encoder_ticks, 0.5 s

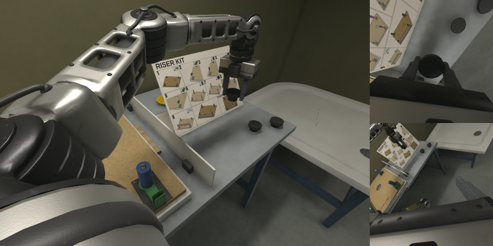R joints 91 108 -50 134 -45 66 0, 296 -259 1137, 52 62 -58, 63 -74 -22, 110. L joints 106 42 -110 57 -75 88 26, 564 361 948, 1 0 -100, 23 -97 0, 52. Torso joints 347. Base. Head 50 38. Camera 95 66 1233, 51 60 -62, 77 -64 0
3086,3279,1478,3569,1542,2801,2048,110,3253,2525,794,2697,1194,3049,2346,52,347,0,0,2048,2617,2481

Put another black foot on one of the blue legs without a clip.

3087,3281,1478,3570,1543,2802,2047,110,3263,2524,796,2694,1195,3062,2344,42,347,-1,0,2048,2616,2481
